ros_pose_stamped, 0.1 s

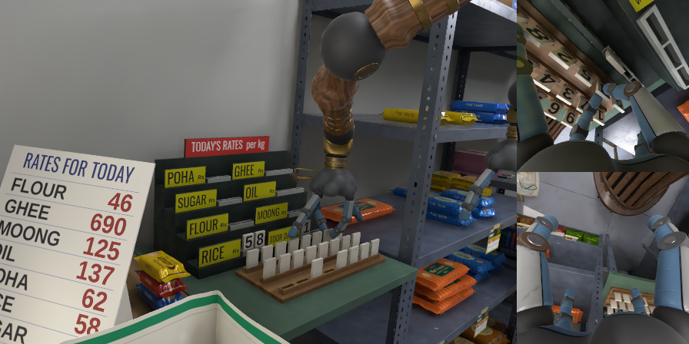R 399 79 181, 0 0 -100, 0 100 0, 195, tips 0 -110 179, 109 0 179, 0 109 179, -109 0 179. L 625 425 60, 0 0 -100, 87 49 0, 10, tips 0 14 179, 146 0 157, 0 -15 179, -141 0 162. Base. Camera -397 847 436, 96 -20 -20, -19 -98 7
right_pose: {position: {x: 0.3993, y: 0.0790, z: 0.1806}, orientation: {x: 0.000, y: -1.000, z: 0.001, w: 0.001}}
right_gripper: {position: 0.1954}
right_thumb: {thumb_x: 0.0000, thumb_y: -0.1096, thumb_z: 0.1789}
right_index: {index_x: 0.1094, index_y: 0.0000, index_z: 0.1790}
right_middle: {middle_x: 0.0000, middle_y: 0.1094, middle_z: 0.1790}
right_ring: {ring_x: -0.1094, ring_y: 0.0000, ring_z: 0.1790}
left_pose: {position: {x: 0.6247, y: 0.4249, z: 0.0605}, orientation: {x: -0.503, y: -0.865, z: 0.002, w: 0.001}}
left_gripper: {position: 0.0097}
left_thumb: {thumb_x: 0.0000, thumb_y: 0.0143, thumb_z: 0.1788}
left_index: {index_x: 0.1459, index_y: 0.0000, index_z: 0.1573}
left_middle: {middle_x: -0.0001, middle_y: -0.0150, middle_z: 0.1787}
left_ring: {ring_x: -0.1406, ring_y: 0.0000, ring_z: 0.1623}
base: {forward: 0.0000, left: 0.0000, turn_left: 0.000}

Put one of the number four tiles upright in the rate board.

right_pose: {position: {x: 0.3994, y: 0.0790, z: 0.1805}, orientation: {x: 0.000, y: -1.000, z: 0.001, w: 0.000}}
left_pose: {position: {x: 0.6248, y: 0.4250, z: 0.0609}, orientation: {x: -0.502, y: -0.865, z: 0.001, w: 0.000}}
left_gripper: {position: 0.0019}
left_thumb: {thumb_x: 0.0000, thumb_y: 0.0093, thumb_z: 0.1787}
left_index: {index_x: 0.1469, index_y: 0.0000, index_z: 0.1574}
left_middle: {middle_x: -0.0001, middle_y: -0.0104, middle_z: 0.1787}
left_ring: {ring_x: -0.1455, ring_y: 0.0000, ring_z: 0.1570}
base: {forward: 0.0000, left: -0.0001, turn_left: 0.000}
